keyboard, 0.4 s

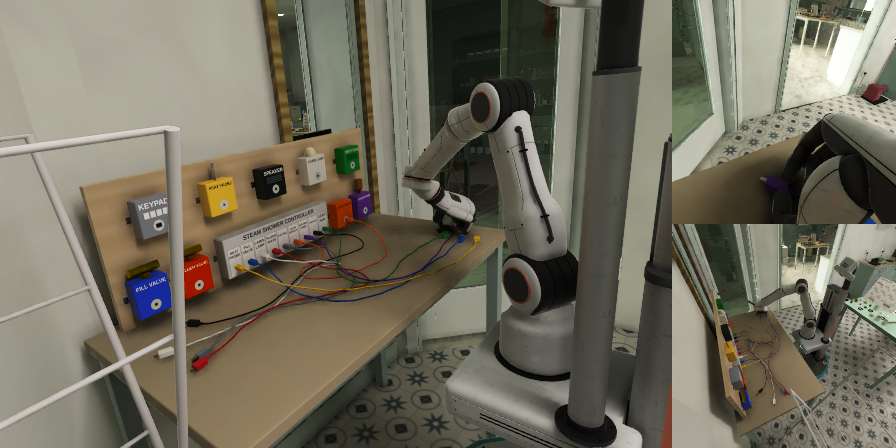R 347 488 1350, 0 91 42, 100 0 1, 1, tips 25 50 154, 26 83 156, 9 62 94, -14 58 83, -30 58 75. Base. Camera 485, -3 30 95, 99 10 0

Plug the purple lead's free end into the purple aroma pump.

> a4 r25 w2 q1 x1 middle 0 1 -2 ring -1 1 -2 little -1 1 -2
